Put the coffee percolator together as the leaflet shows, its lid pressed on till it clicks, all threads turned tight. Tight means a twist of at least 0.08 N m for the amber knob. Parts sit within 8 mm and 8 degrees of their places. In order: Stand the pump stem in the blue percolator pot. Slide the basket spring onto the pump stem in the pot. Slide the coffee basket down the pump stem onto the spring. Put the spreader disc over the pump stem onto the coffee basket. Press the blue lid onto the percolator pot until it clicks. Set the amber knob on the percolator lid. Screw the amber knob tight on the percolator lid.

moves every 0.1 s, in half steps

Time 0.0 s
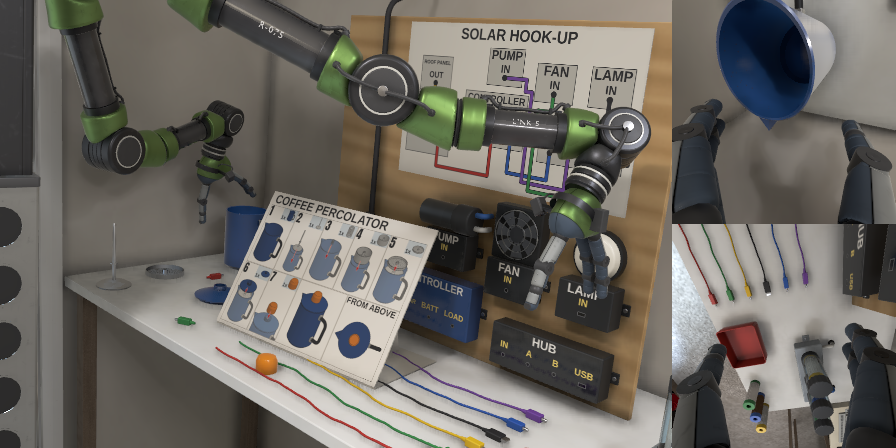C513 R591574516503600501581497559126t500425646i512574647m488574647e511507535 L436599742527588540425545451126t500575645i512426647m488426647e379556659

R503444498499496481500 L497500500t500499500i500501500m500501500
L498488504504506499500t500491500i500509500m500509500
L504466509509518499500t500488500i500512500m500512500
L513438511516536498500t500489500i500511500m500511500
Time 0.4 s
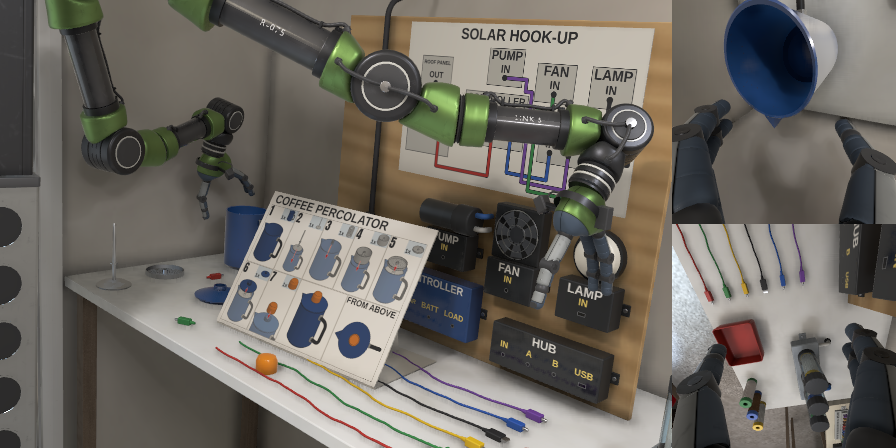C513 R591575516501600501580498561126t500425646i512574647m488574647e512505535 L436596742529586541423547456112t500565646i512436647m488436647e379557659

L521416512520552500500t500489500i500511500m500511500
L530408508521564505500t500489500i500511500m500511500
L536414506520570510500t500489500i500511500m500511500
L542428504516574515500t500499500i500500499m500500499
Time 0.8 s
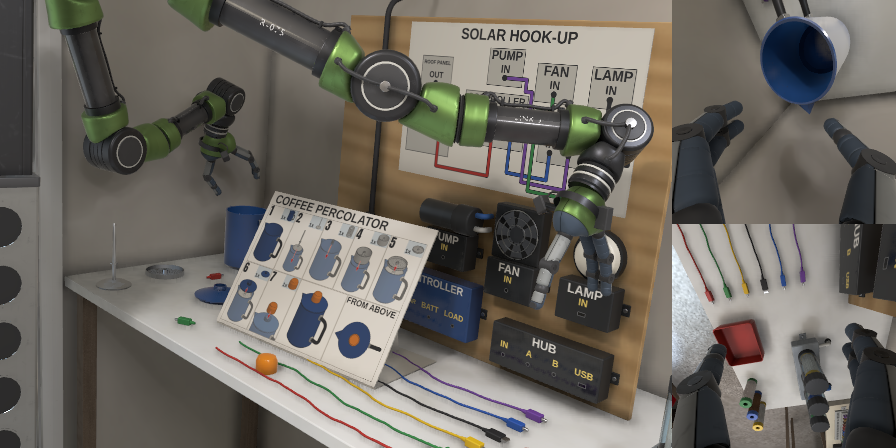C513 R590575516501600501579498561126t500425646i512574647m488574647e512505535 L442582743540583538412547490087t500553646i512448647m488448647e380556659

L546442502511574519500t500491500i500506500m500506500
L547456500506574525500t500497500i500504500m500504500
L548466498503574528500
L549474496500572530500t500494500i500506500m500506500
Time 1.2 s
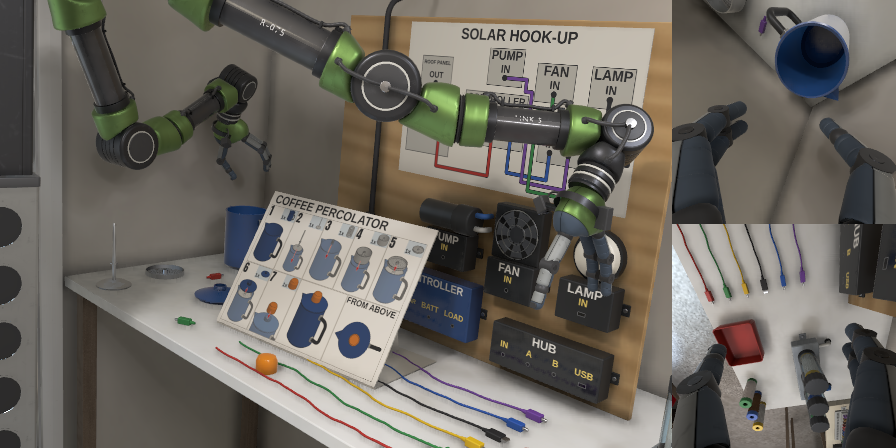C513 R590575516501600501579498561126t500425646i512574647m488574647e512505535 L450574743542588524411535528080t500549646i512452647m488452647e385554663

L548478495499572533500t500483499i500513500m500513500
L546478496497570534500t500495500i500504500m500504500
L544478496497570537500t500505500i500496500m500496500
L539474496497570537500t500510500
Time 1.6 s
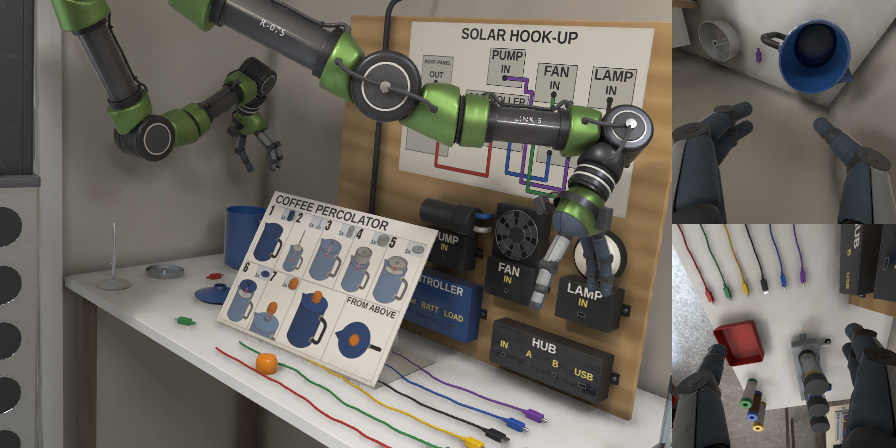C513 R590576516501600501579499561126t500425646i512574647m488574647e512505535 L458571742531595509423519560071t500544646i512456647m488456647e393549668

L536468496497570537500
L533460498498568538500
L528452502500566537500
L521450502501560536500
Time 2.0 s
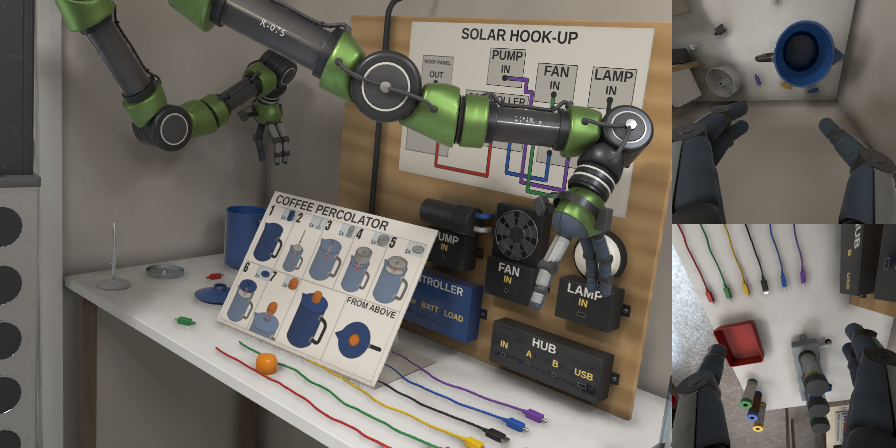C513 R590576516501600501579499561126t500425646i512574647m488574647e512505535 L463564741512599500447506585078t500548646i512453647m488453647e401544672

L514454502502550530500
R492448499497500482500 L507466503502534520500
hold
L497492502501508504500
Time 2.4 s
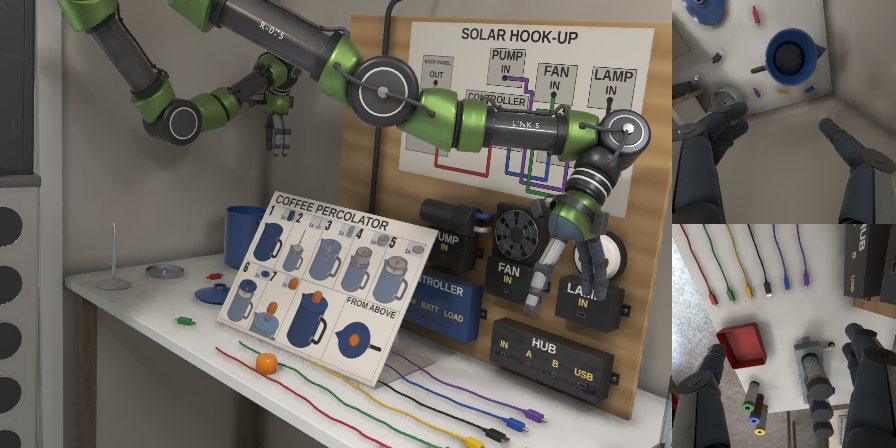C513 R588578516498600501580500560126t500425646i512574647m488574647e511507535 L465559741500600500464500593079t500548646i512453647m488453647e406540674

hold
hold
hold
hold
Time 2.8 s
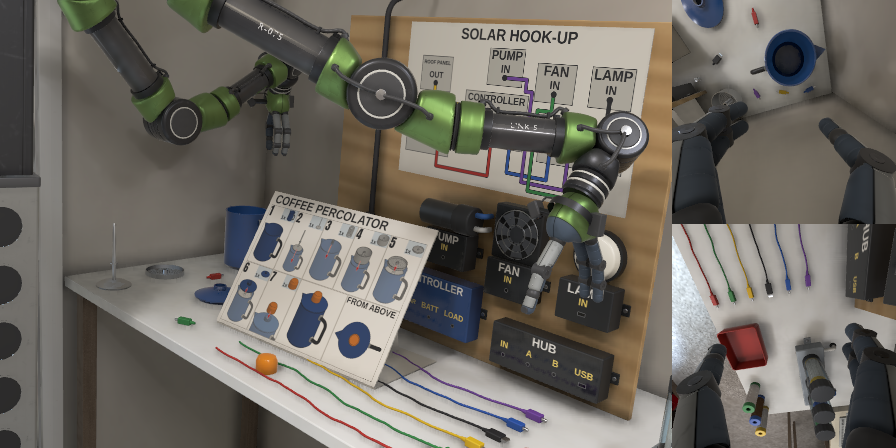C513 R588578516499600501580500560126t500425646i512574647m488574647e510508535 L465559741500600500465500594079t500548646i512453647m488453647e406540674

hold
hold
L491502501
L491504501
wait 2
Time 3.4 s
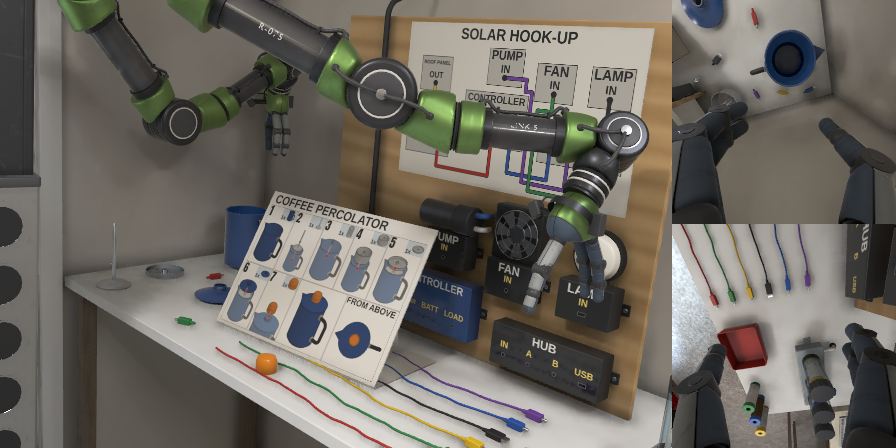C513 R588578516499600501580500560126t500425646i512574647m488574647e510508535 L464559742500600500465500594079t500548646i512453647m488453647e406540674

hold
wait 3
B500497500
R510432497 B500486500
B500472501
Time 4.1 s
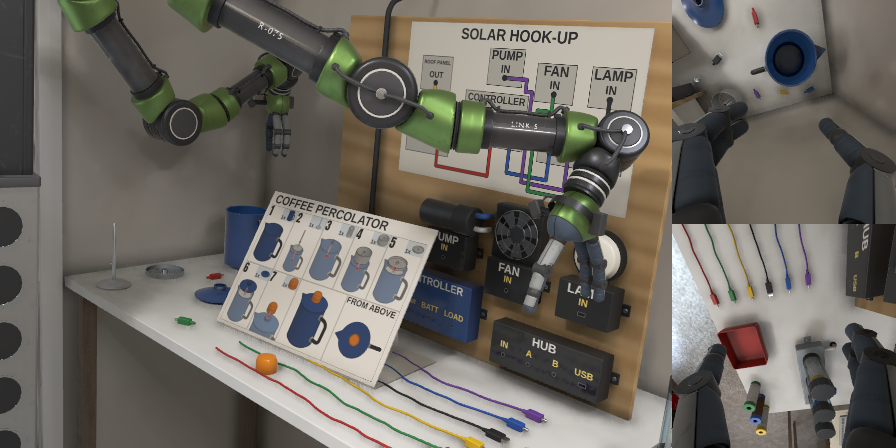C513 R588577515499600501580500560126t500425646i512574647m488574647e511508533 L465560741500600500465500594079t500548646i512453647m488453647e407540672

R516438488 B501460502
R519446481 B502453503
R514452482500498480500 B502453502
B501461501
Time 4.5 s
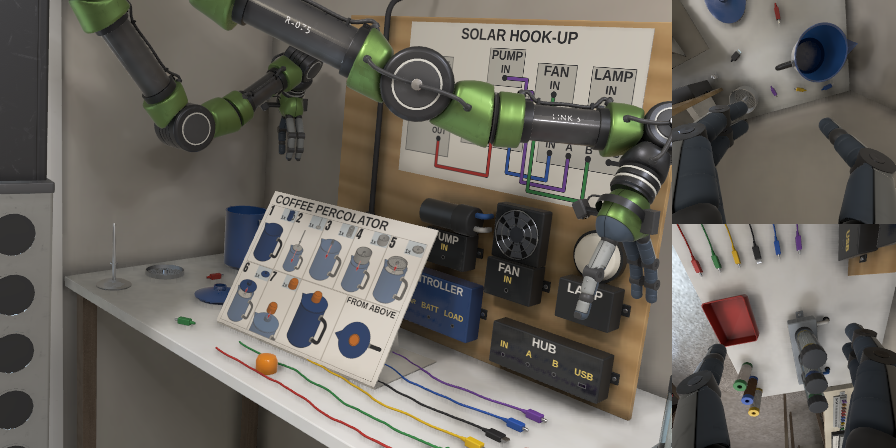C513 R604573500504600501579496561126t500425646i512574647m488574647e523504519 L476559726500600500464500593079t500548646i512453647m488453647e417541657

R479464505498498487500 B499474499
R486444518
hold
R513402521493500473500
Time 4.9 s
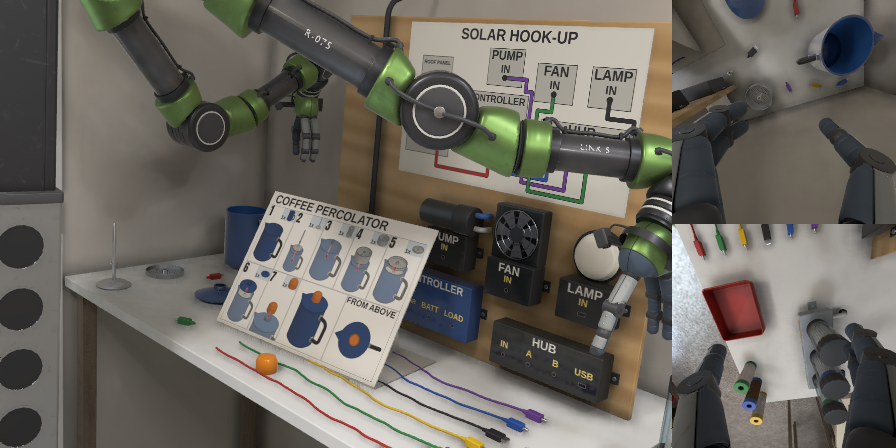C513 R603582491497600503579501561126t500425646i512574647m488574647e526510513 L483558717499600501465499594079t500548646i512452647m488452647e423540653

R517398513494502475500
R515408494498502477500
R511428477499502478500 L502492482
R505454472
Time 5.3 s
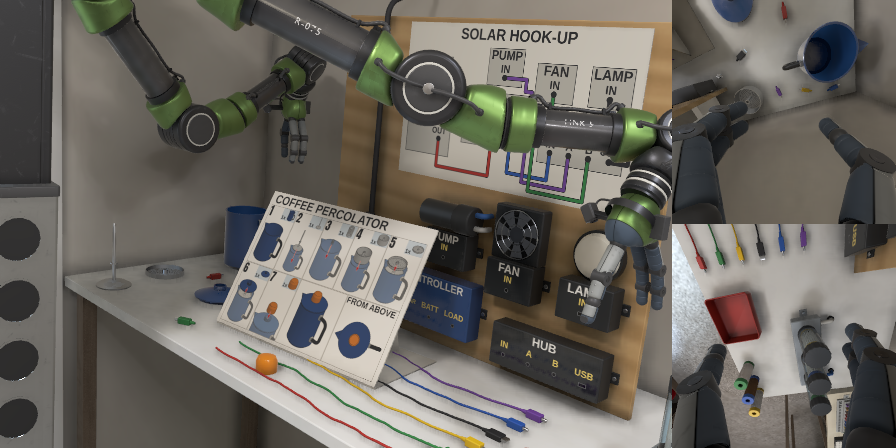C513 R603574499501600500579499561126t500425646i512574647m488574647e525505515 L476560724500600499464501593079t500548646i512452647m488452647e419540653

R501460477500500483500
R495460489500498483500
R469472505499498488500
R475464516
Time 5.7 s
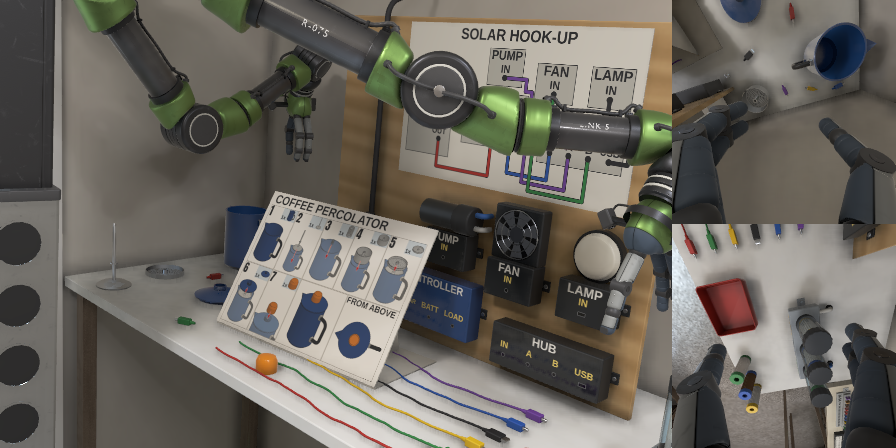C513 R606576492501600502580498561126t500425646i512574647m488574647e527505514 L479558718499600501464499593079t500548646i512452647m488452647e421540652

hold
R513426511495500476500
R514426499495500476500
R510438497498496477500 L485502489500498500500t500492500i500508500m500508500 B500499500
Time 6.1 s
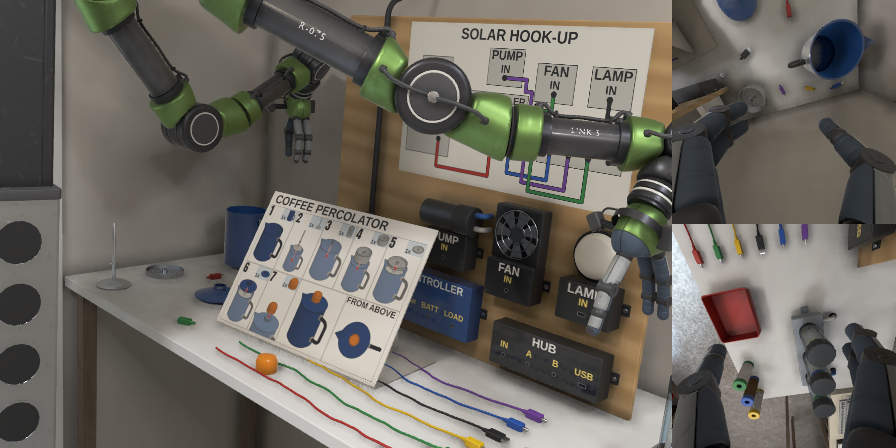C513 R605576496501600501579499561126t500425646i512574647m488574647e526506515 L479560722500600500464500593079t500548646i512452647m488452647e421540653

L464508477500494500500t500488500i500512500m500512500
R495454494500496483500 L434518464497488500500t500488500i500512500m500512500
L404530456497482500500t500488500i500512500m500512500
L380542453494478499500t500488500i500512500m500512500
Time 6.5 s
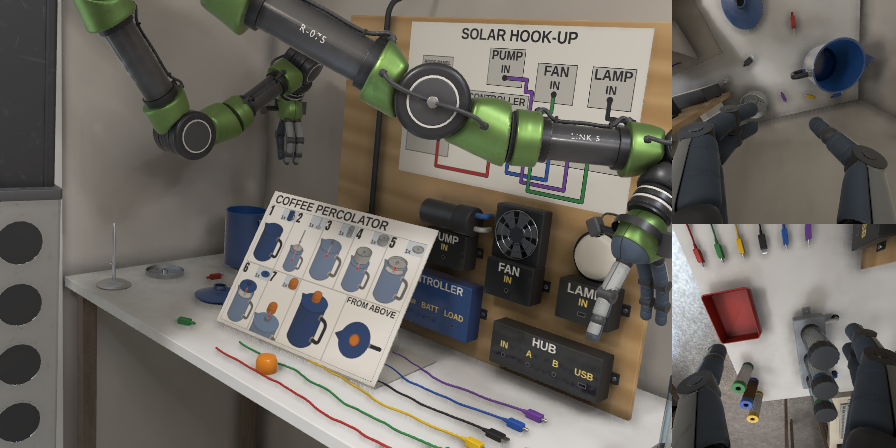C513 R604578495499600502579499562126t500425646i512574647m488574647e526508514 L472561716500600499460500592053t500535646i512465647m488465647e416545649

L366550454494474499500t500488500i500512500m500512500
L359554451493472500500t500488500i500513500m500513500
L358554450493472500500t500495499i500504499m500504499
L356552444493470500500t500487496i500510497m500510497
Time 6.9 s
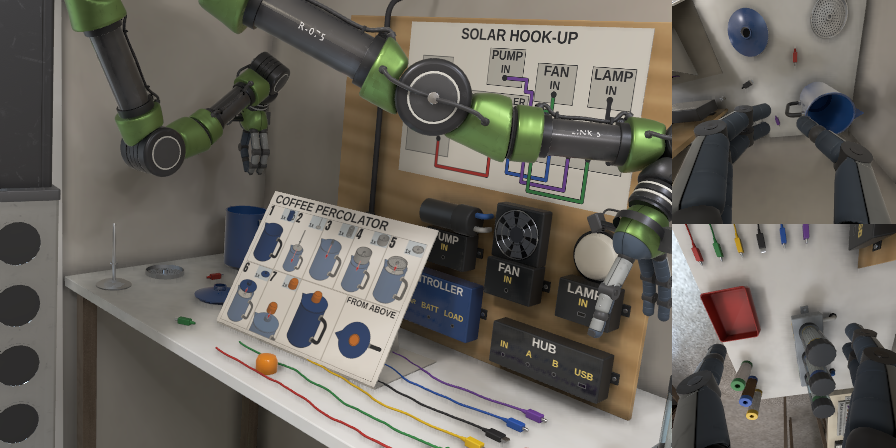C513 R604577496500600502578499562126t500425646i512574647m488574647e526507515 L451569708501600497447503585027t500522646i512478647m488478647e402554640

L356550441493470500500t500496499i500503499m500503499
L355550439493470500500t500489497i500509498m500509498
L355550439493470500500t500503502i500500502m500500502
L355552439493470500500t500497499i500502500m500502500
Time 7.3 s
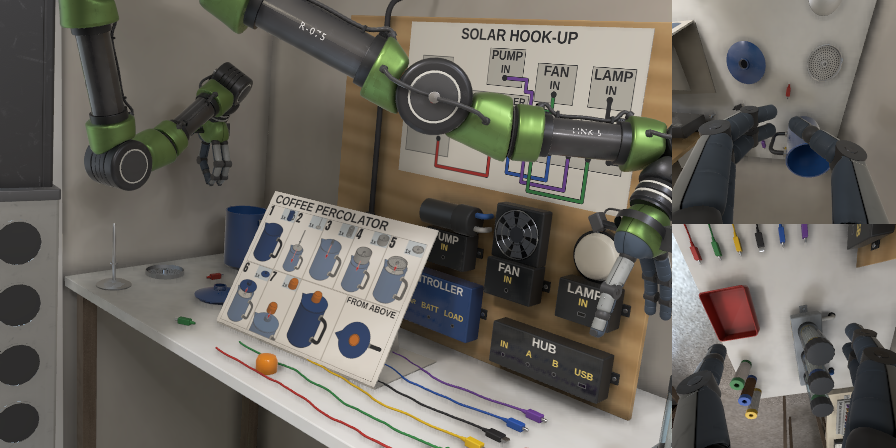C513 R605577495500600502578498562126t500425646i512574647m488574647e526507514 L429576699502600493434506575012t500514643i512485645m488485645e388560628

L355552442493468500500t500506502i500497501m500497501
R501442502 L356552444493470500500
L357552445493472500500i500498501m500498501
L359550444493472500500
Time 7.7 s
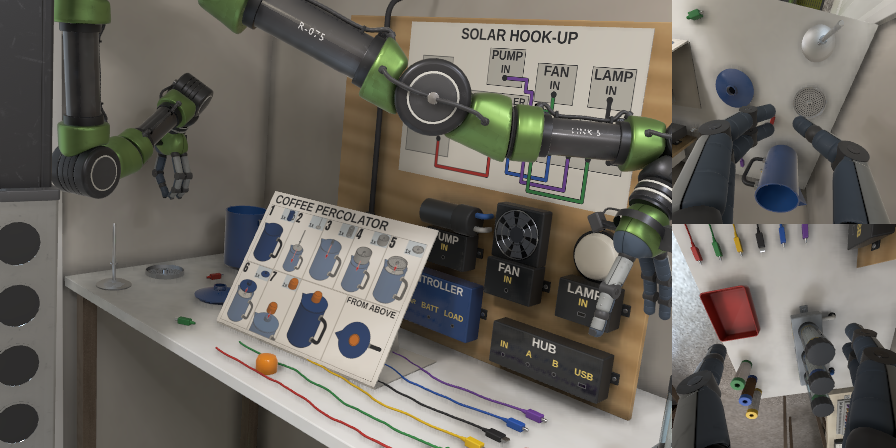C513 R604577495500600502578499562126t500425646i512574647m488574647e526507515 L407584689504599490423509563020t500519645i512482646m488482646e377562613

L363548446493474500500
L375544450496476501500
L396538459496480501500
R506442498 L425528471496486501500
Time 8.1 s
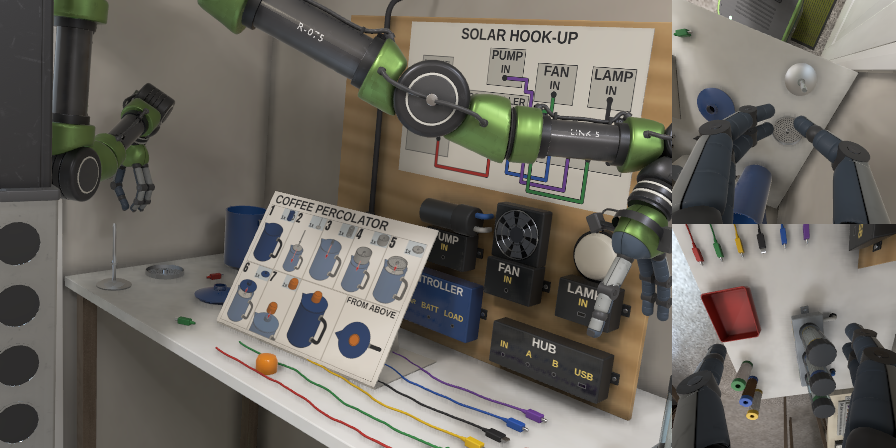C513 R604577495500600502578499562126t500425646i512574647m488574647e526508515 L387591681506599488415511551021t500519645i512482647m488482647e373561600

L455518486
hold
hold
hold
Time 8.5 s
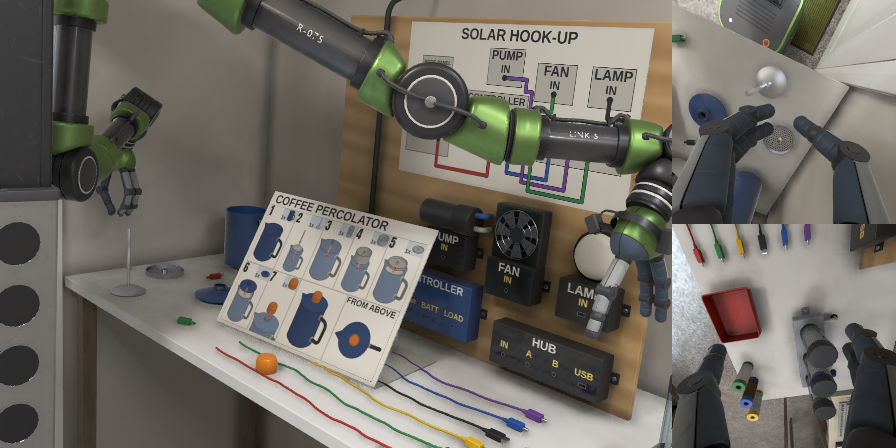C513 R603578496499600502579499562126t500425646i512574647m488574647e526508515 L382593679506599487413512548021t500519645i512482647m488482647e374560597

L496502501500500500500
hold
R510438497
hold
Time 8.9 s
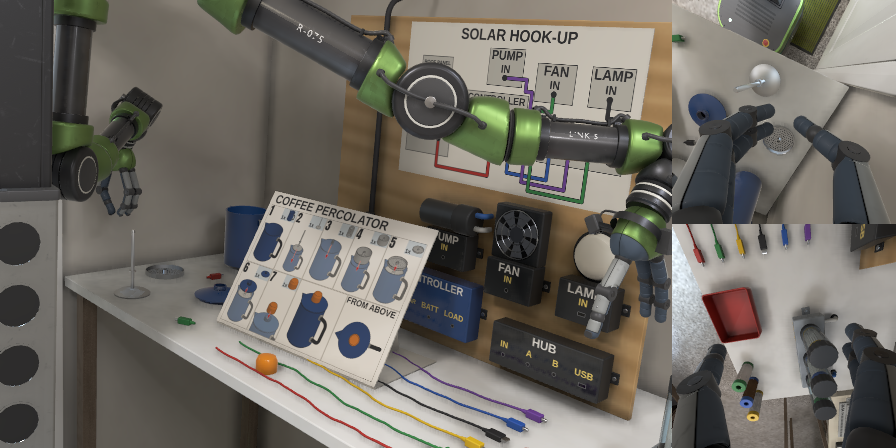C513 R603578496499600502579499562126t500425646i512574647m488574647e525508515 L382593679506599487413511548021t500519645i512482647m488482647e374560597

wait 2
L509502489500502500500
L524500475500506500500
L545500453500510500500
L557502442500514500500
